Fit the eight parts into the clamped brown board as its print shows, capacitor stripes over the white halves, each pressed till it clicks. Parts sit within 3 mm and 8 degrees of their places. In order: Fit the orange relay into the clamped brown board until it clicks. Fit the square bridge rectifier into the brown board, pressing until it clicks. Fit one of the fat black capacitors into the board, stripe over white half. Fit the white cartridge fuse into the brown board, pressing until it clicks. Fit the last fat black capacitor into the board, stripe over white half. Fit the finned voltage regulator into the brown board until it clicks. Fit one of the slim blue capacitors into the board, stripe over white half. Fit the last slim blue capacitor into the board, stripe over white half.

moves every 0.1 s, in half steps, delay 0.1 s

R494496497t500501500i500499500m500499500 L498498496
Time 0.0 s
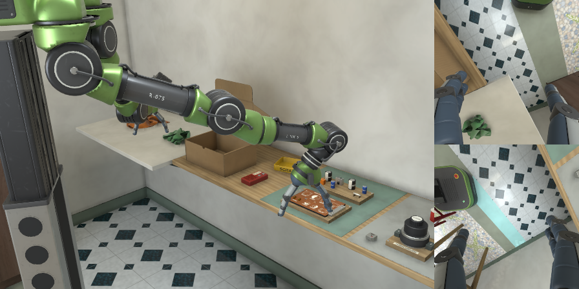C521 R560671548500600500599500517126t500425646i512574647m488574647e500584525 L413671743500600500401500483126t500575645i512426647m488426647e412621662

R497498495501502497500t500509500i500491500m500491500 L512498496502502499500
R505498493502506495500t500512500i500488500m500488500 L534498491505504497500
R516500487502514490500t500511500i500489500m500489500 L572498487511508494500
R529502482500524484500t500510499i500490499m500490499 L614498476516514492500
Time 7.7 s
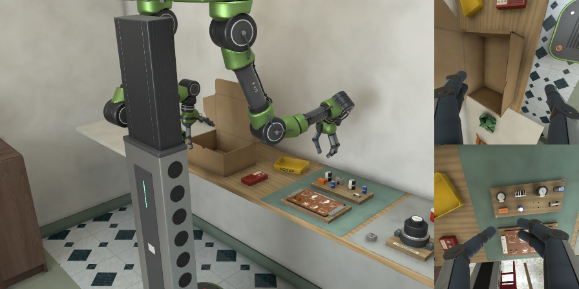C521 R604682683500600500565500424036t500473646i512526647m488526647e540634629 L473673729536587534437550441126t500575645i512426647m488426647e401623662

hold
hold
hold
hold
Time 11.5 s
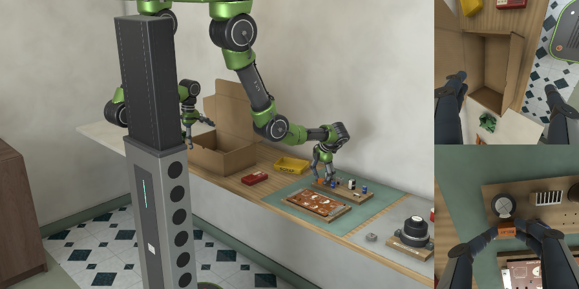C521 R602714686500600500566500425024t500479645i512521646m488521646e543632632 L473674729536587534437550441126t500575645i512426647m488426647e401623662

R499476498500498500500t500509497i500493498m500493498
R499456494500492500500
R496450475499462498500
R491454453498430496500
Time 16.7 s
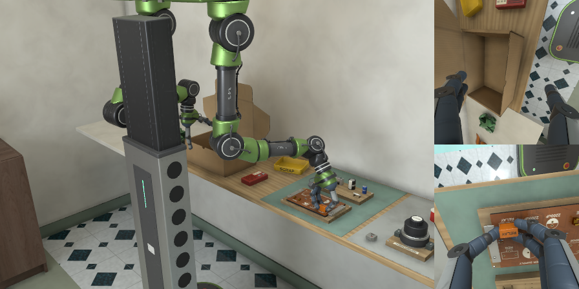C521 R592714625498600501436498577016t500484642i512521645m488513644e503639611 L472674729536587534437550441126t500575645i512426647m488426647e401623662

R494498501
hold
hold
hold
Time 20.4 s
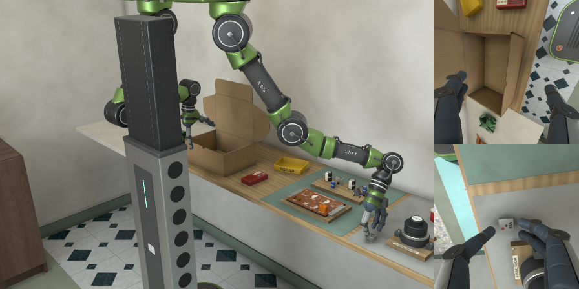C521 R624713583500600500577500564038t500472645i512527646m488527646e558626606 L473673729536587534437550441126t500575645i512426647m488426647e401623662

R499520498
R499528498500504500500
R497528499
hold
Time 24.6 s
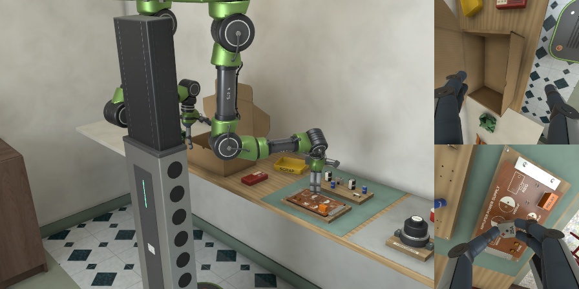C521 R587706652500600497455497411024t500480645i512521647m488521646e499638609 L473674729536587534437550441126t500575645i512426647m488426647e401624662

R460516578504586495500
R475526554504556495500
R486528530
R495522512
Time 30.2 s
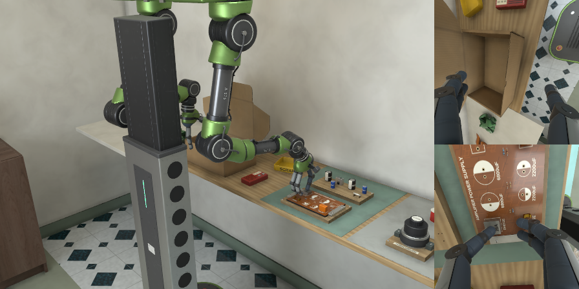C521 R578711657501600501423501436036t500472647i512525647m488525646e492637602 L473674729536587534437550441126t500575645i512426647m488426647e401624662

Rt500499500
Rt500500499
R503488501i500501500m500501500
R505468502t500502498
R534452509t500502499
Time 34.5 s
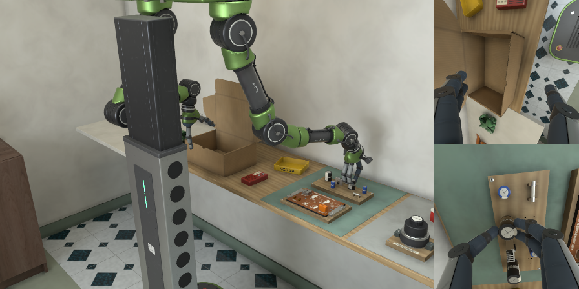C521 R631710672500600500425500434024t500479646i512520647m488519647e541633627 L473674729536587534437549441126t500575645i512426647m488426647e401623662

Rt500508496i500494497m500495498
R497486499t500508497
R496464497500498500500t500508498i500492498m500494499
R484452486500480500500t500508498m500493498
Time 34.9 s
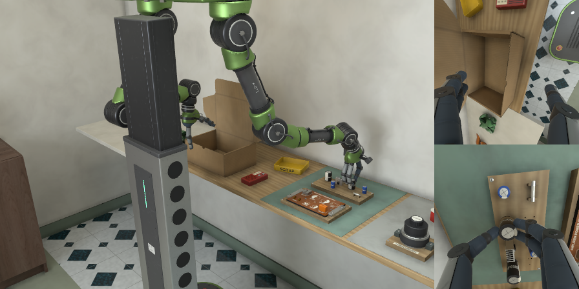C521 R631710672500600500425500434022t500480645i512520646m488519646e541634627 L473674729536587534437549441126t500575645i512426647m488426647e401623662

R459452465500448500500
R435464446500416500500
R420476434500394500500t500509497
R412486429500382500500
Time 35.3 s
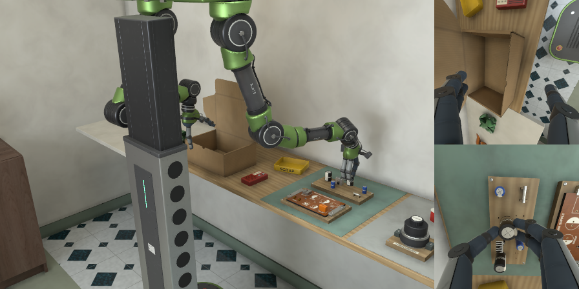C521 R625703667500600499445499417022t500480645i512519647m488519646e534636622 L473674729536587534437550441126t500575645i512426647m488426647e401623662

R410494428500378500500
R408496429501376502500
R407498427499376503500
R410498428499380503500
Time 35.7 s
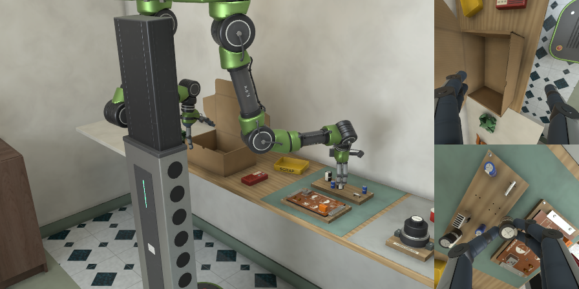C521 R613702657501600498496498400022t500480645i512519647m488519646e529637618 L473674729536587534437550441126t500575645i512426647m488426647e401623662

R412500429498386501500
R429506443498406501500
R450520461499436503500
R474524480499464503500
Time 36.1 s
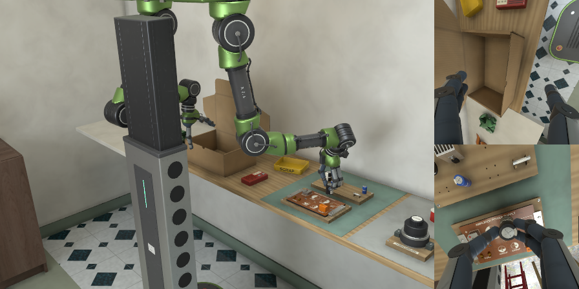C521 R599703646503600499558498419022t500480645i512519647m488519646e524638616 L473674729536587534437550441126t500575645i512426647m488426647e401624662

R488520490
R495510496
hold
hold
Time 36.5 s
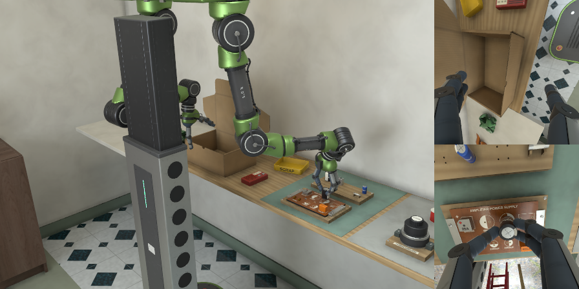C521 R597705645502600499566498425022t500480645i512519647m488519646e524638616 L473674729536587534437550441126t500575645i512426647m488426647e401623662

hold
R498504501499502498500
R498508501
R498512501497502499500
R498512501
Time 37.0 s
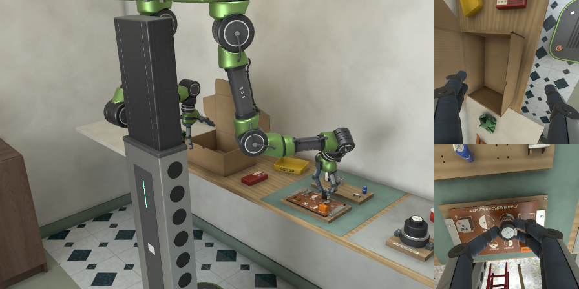C521 R597706645502600499566498425022t500480645i512519647m488519646e524638616 L473674729536587534437550441126t500575645i512426647m488426647e401623662

R498510501
hold
R499504498
hold
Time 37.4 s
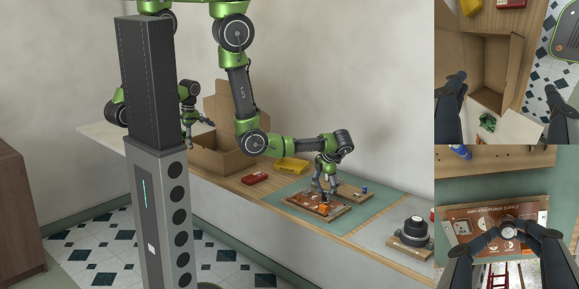C521 R597708645502600498566497425022t500480645i512519647m488519646e524638616 L473674729536587534437550441126t500575645i512426647m488426647e401623662

hold
hold
R498506501t500512496i500489496m500490497
R498512501t500524489i500479491m500481492
R498520501t500535480i500470485m500471486
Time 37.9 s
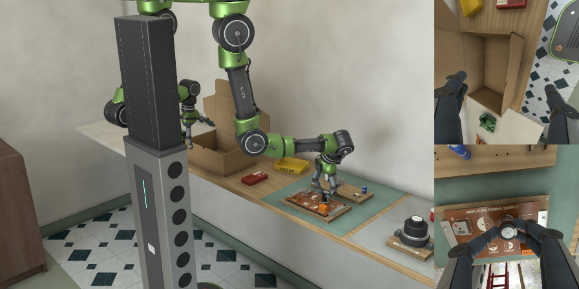C521 R597709645502600498566497425021t500481645i512519646m488519646e524638616 L473674729536587534437550441126t500575645i512426647m488426647e401623662

R497528499t500535479i500469485m500471486
R497534499
R497538499500500500500t500534479i500470486
Rt500534480
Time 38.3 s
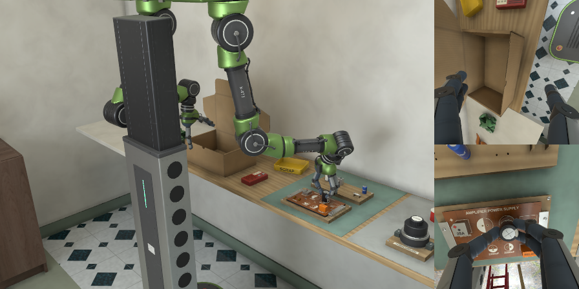C521 R597710645503600498566497425019t500483643i512518646m488518645e525638616 L472673729536587534437550441126t500575645i512426647m488426647e401623662

R499532498
R499520498
R499508498
R499500498
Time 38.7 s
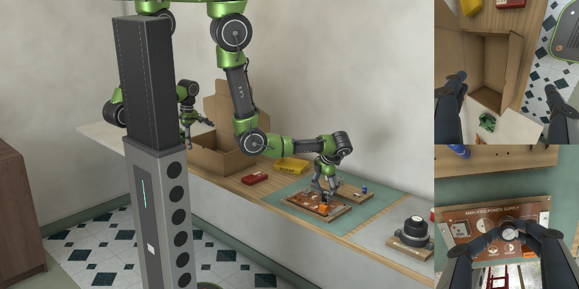C521 R597710645504600498565496424019t500483643i512518645m488518645e524638616 L472674729536587534437550441126t500575645i512426647m488426647e401623662

R499496498
R499496498
hold
hold
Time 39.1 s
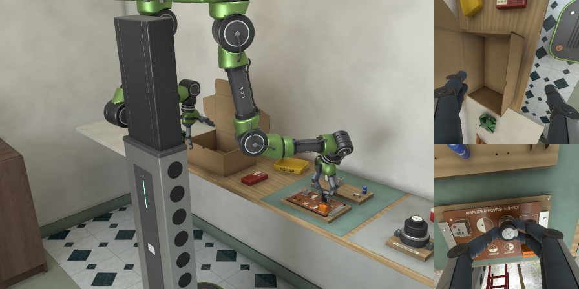C521 R597709645502600497566496425019t500482643i512518646m488518645e524639616 L473674729536587534437549441126t500575645i512426647m488426647e401624662

hold
R500498500t500527486i500477491m500478491
Rt500510497i500492498m500492498
Rt500499500i500501500m500501500
R500494500t500498500i500502500m500502500
R500480500t500498500i500503500m500503500
R510462502500502500500t500497500i500504500m500504500
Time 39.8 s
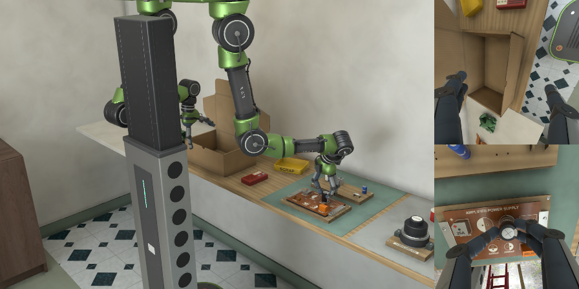C521 R597709645502600498566497425025t500479644i512521646m488521646e524638616 L473673729536587534437550441126t500575645i512426647m488426647e401624662

R545454512503510501500t500494500i500506500m500506500
R586458522503518501500t500492501
R626470533504526503500t500495501
R644488537504530503500t500498501
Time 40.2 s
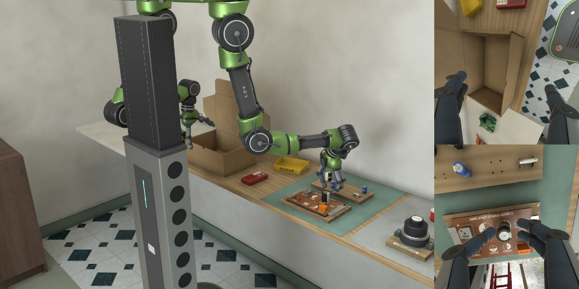C521 R607702647502600499560498420038t500472645i512527646m488526646e533637618 L473673729536587534437550441126t500575645i512426647m488426647e401623662

R641512536504530503500m500501501
R625532531503528501500
R586542520
R547542511
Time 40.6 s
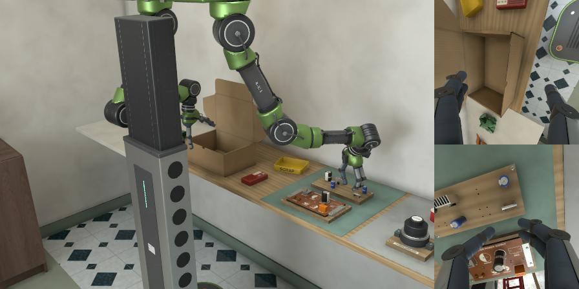C521 R626705652500600500549500413039t500472645i512527646m488528647e549631621 L473674729536587534437549441126t500575645i512426647m488426647e401623662

R516530505
R504518503
hold
hold
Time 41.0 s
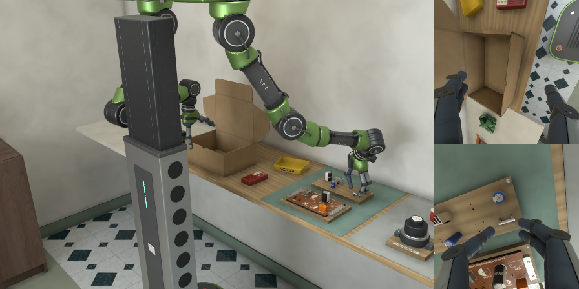C521 R630710653500600500546500411039t500472645i512527646m488528647e557627622 L473673729536587534437550441126t500575645i512426647m488426647e401623662

R498500501500500500500
hold
R497498499
hold
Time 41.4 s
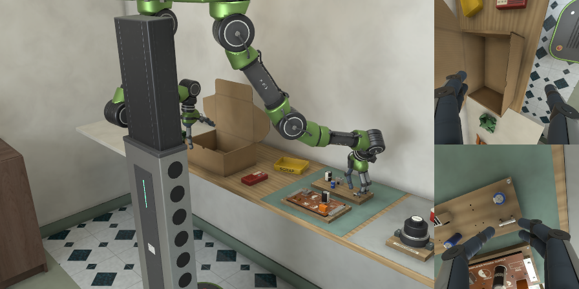C521 R630710653500600500546500411039t500472645i512527646m488528647e557627622 L473674729536587534437549441126t500575645i512426647m488426647e401623662

R497508499500502500500
R497518499
R497526499
R497526499
R497518499
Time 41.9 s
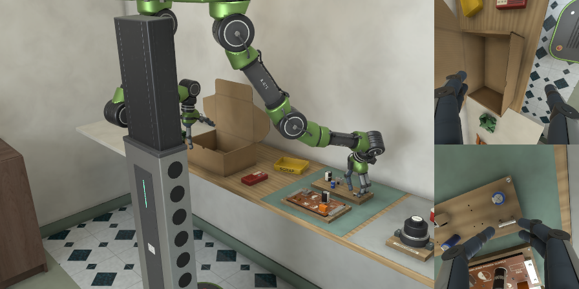C521 R630713653500600500545500411039t500472645i512527646m488528647e559626622 L473674729536587534437550441126t500575645i512426647m488426647e401623662

hold
hold
hold
hold
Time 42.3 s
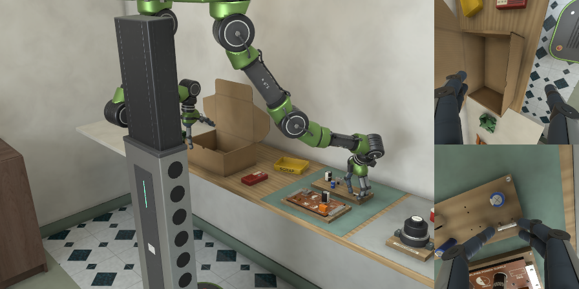C521 R630715653500600500545500411039t500472645i512527646m488528647e559626622 L473674729536587534437550441126t500575645i512426647m488426647e401623662

Rt500504501i500496501m500495500
hold
Rt500505500i500495500m500494500
Rt500506500i500494500m500494500
Rt500502499i500498499m500499499
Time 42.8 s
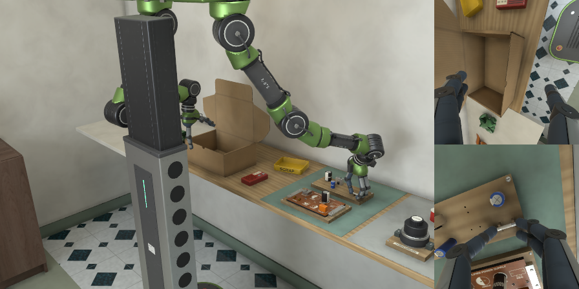C521 R630715653500600500545500411028t500477646i512522647m488521647e559625622 L473674729536587534437550441126t500575645i512426647m488426647e401623662

Rt500505499i500496499m500497499
Rt500508497i500493497m500495498
Rt500510496i500491497m500494498
R498488501t500509497i500490497m500495498
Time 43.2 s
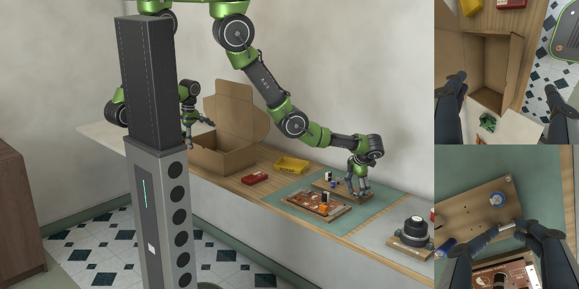C521 R630715653500600500545500411023t500480645i512523647m488517645e559626622 L473674729536587534437550441126t500575645i512426647m488426647e401623662

R497466499m500497499
R477440499t500506499i500488497
R442416497
R395416495
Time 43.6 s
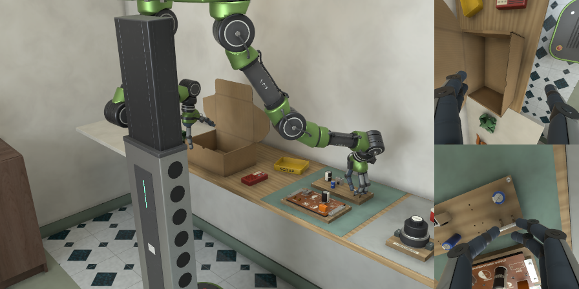C521 R629710653500600500545500411021t500480645i512523647m488514644e557627622 L473674729536587534437549441126t500575645i512426647m488426647e401623662

R356436493
R330462491t500508498
R318482490
R313494489
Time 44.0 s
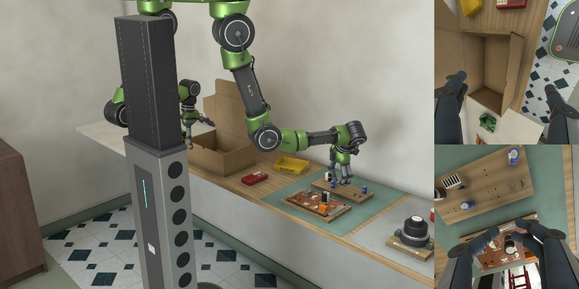C521 R605700652501600500545500411021t500480645i512523647m488514644e529638617 L473674729536587534437550441126t500575645i512426647m488426647e401623662

R311498490
R323514490
R343536491
R383554492
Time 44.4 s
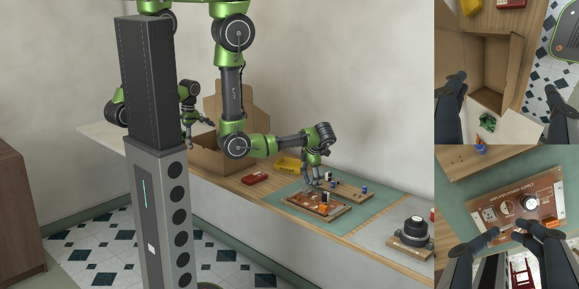C521 R581701651501600500545500411021t500480645i512523647m488514644e509639613 L473674729536587534437550441126t500575645i512426647m488426647e401624662

R427560496
R465550498
hold
hold
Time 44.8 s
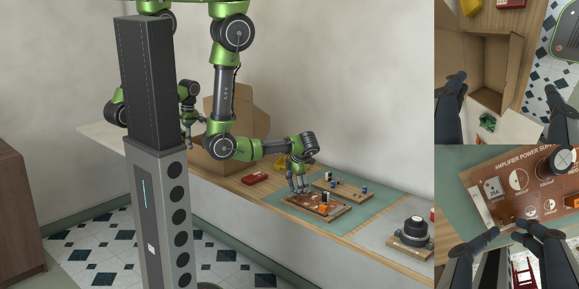C521 R569710650500600500545500411021t500480645i512523647m488514644e496638609 L473674729536587534437550441126t500575645i512426647m488426647e401623662

hold
hold
hold
R500502500499506498500
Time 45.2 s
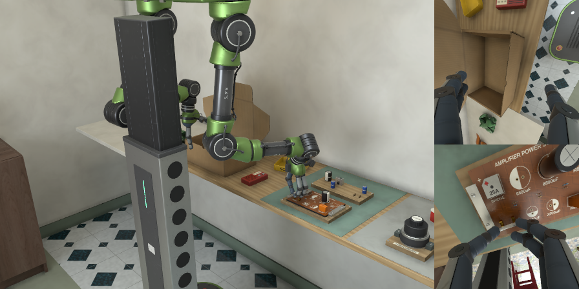C521 R569710650500600500545500411021t500480645i512523647m488514644e496638609 L473674729536587534437550441126t500575645i512426647m488426647e401623662

R501504502497510499500
R501508502497510499500
R501510502497508499500
R500512500499504498500
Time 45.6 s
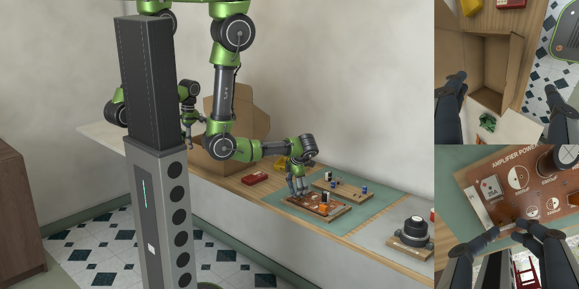C521 R569711650500600499541499409021t500480645i512523647m488514644e496638609 L473674729536587534437550441126t500575645i512426647m488426647e401623662

R500514500
R499512498
R500510500
hold
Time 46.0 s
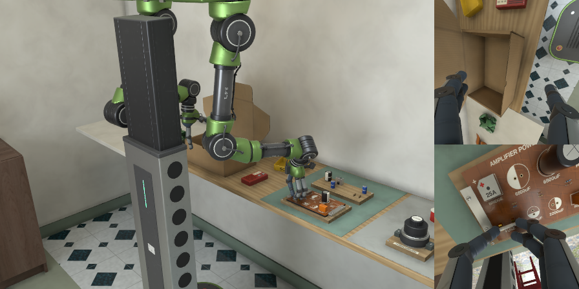C521 R569713650501600499541498409021t500480645i512523647m488514644e496638609 L473674729536587534437550441126t500575645i512426647m488426647e401623662

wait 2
Rt500505498i500490497
Rt500502499i500497499
Rt500499500i500501500m500501500
Rt500498500i500502500m500502500
Rt500497500i500503500m500504500
Rt500495500i500504500m500505500
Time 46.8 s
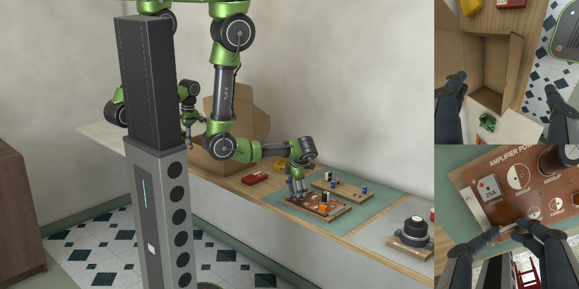C521 R569714650501600499541498409024t500479645i512525647m488515644e496638609 L473674729536587534437550441126t500575645i512426647m488426647e401623662

Rt500490501i500505500m500510502
Rt500489501i500502500m500510502
Rt500489501m500508502
Rt500492501m500505501
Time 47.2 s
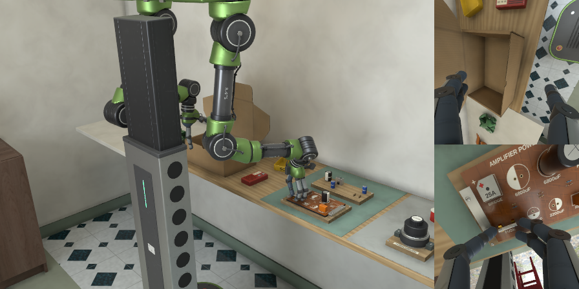C521 R569714650501600499541498409036t500473645i512529647m488523645e496638609 L473673729536587534437550441126t500575645i512426647m488426647e401623662

R497500499t500494501
R499490498501500502500
R499480498504500503500
R503470494t500501500
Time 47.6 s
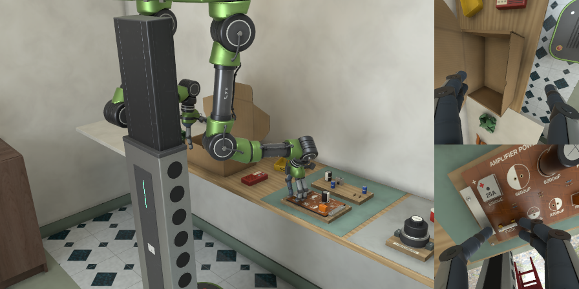C521 R569713650501600499541499409046t500466646i512529647m488528646e496638609 L473674729536587534437550441126t500575645i512426647m488426647e401624662

R509468486t500504500
R517476473
R525486462t500503499
R525498462
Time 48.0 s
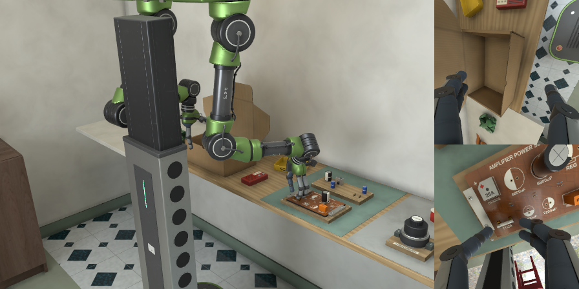C521 R570709649500600500541500409043t500468646i512529647m488528646e496638609 L473674729536587534437550441126t500575645i512426647m488426647e401623662

R519508472t500501500
R511516483
R504524491
R501528497
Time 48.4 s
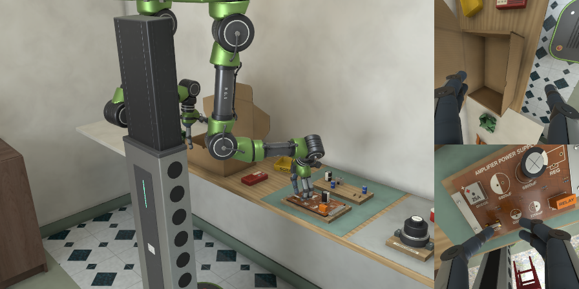C521 R574710644500600501541501409042t500470645i512529647m488528646e498638611 L473674729536587534437550441126t500575645i512426647m488426647e401623662

R499530498
R499532498
R499534498
hold
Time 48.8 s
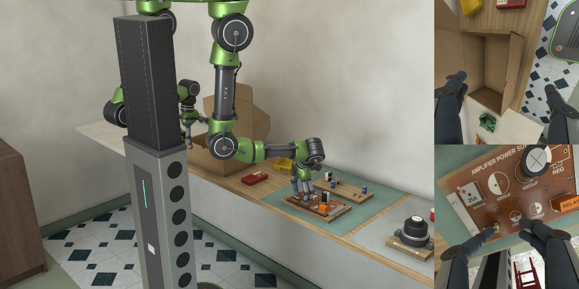C521 R574712644500600502541502409040t500471644i512529647m488528646e499638611 L472673729536587534437550441126t500575645i512426647m488426647e401623662

R501528497
R500510496t500498503
R500492496t500497503
R500488496t500497503
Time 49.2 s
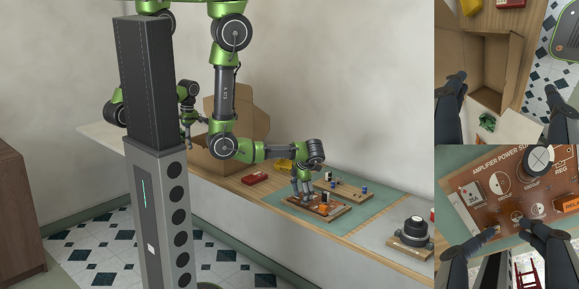C521 R574712644499600503541503409040t500472644i512529647m488528646e499639611 L472674729536587534437550441126t500575645i512426647m488426647e401624662

hold
hold
hold
Rt500501499
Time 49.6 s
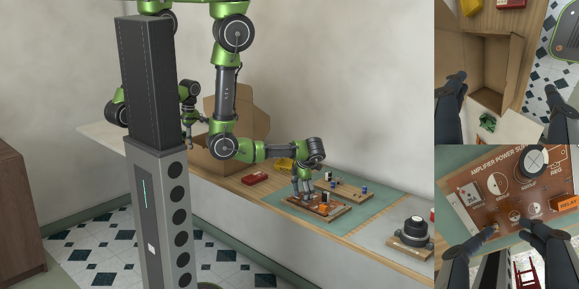C521 R574711643500600501541501409042t500469647i512529647m488528646e498638611 L473674729536587534437549441126t500575645i512426647m488426647e401624662

hold
R500496500t500503499i500499499
R502480504t500506499i500496499m500498500
R507462510500498500500t500503500i500497500
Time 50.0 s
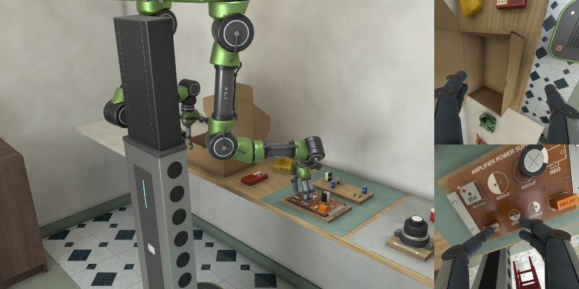C521 R574711643500600500541500409041t500471646i512529647m488528646e498638611 L473673729536587534437550441126t500575645i512426647m488426647e401624662

R528448540500492500500t500503499i500497500m500497500
R552448572500488500500t500499500i500499500m500499500
R576460605500482500500
R590478622500480500500 L500500500
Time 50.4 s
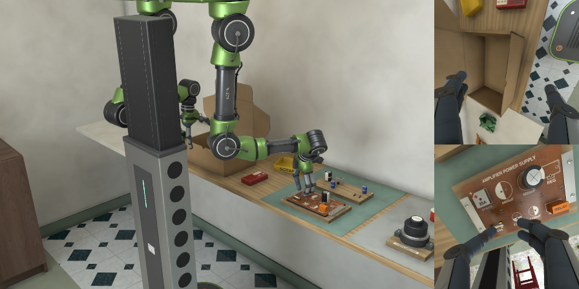C521 R578704650500600500544500410035t500474645i512525646m488526646e505639612 L473673729536587534437550441126t500575645i512426647m488426647e401623662

R597490632500478500500
R598496634500476500500
R596496634500476500500
R594496634502476499500
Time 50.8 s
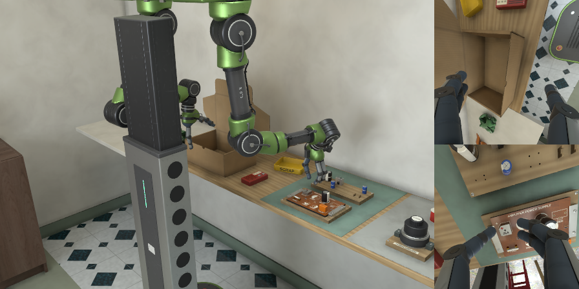C521 R593702669500600499554500416035t500473645i512525646m488526646e527638621 L473673729536587534437550441126t500575645i512426647m488426647e401623662

R591496628502478499500
R583496617502480499500
R563504589502486499500
R540510558502490499500
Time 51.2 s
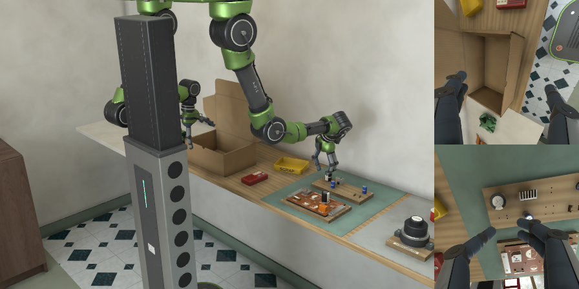C521 R606702686500600499563500422035t500473645i512525646m488526646e542632631 L473674729536587534437550441126t500575645i512426647m488426647e401623662

hold
R506506511
hold
hold
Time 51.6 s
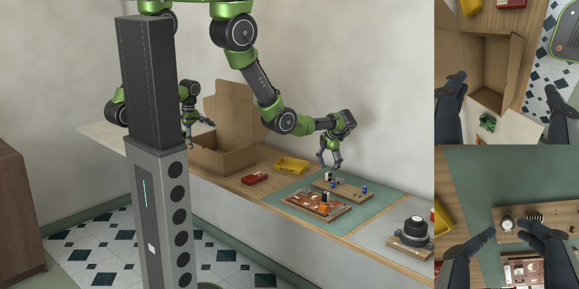C521 R611703694500600500566500425035t500473645i512525646m488526646e550627637 L473674729536587534437550441126t500575645i512426647m488426647e401623662

hold
hold
R499514498
R499526498
